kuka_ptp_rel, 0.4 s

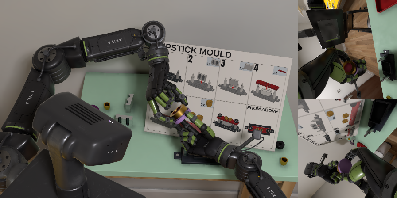R joints 71 66 -77 117 -10 29 -100, 431 -72 201, 4 82 57, 25 55 -80, 50, tips 15 13 124, 25 78 125, 7 78 125, -10 43 56, -22 42 51. L joints 106 18 -89 68 -25 93 25, 431 -48 217, -2 -80 -60, 96 -18 21, 49, tips 14 -13 125, 24 -76 125, 6 -77 125, -10 -40 66, -21 -39 60. Torso joints 316. Base. Camera -402 -402 1152, 63 33 -70, 48 -88 2

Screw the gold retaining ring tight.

R: PTP_REL {A1 0.01, A2 -0.06, A3 -0.03, A4 -0.02, A5 -0.04, A6 -0.04, A7 0.02}
R: GRIP(34.6)
L: PTP_REL {A1 5.29, A2 -0.49, A3 1.94, A4 8.24, A5 -19.56, A6 0.53, A7 -25.10}
L: GRIP(30.3)
L: SET_thumb({thumb_x 1.4, thumb_y -24.4, thumb_z -5.0})
L: SET_index({index_x -1.6, index_y 10.6, index_z -1.8})
L: SET_middle({middle_x 0.0, middle_y 9.7, middle_z -3.0})
L: SET_ring({ring_x 0.1, ring_y 0.0, ring_z -3.8})
L: SET_little({little_x 0.8, little_y -1.0, little_z -4.2})
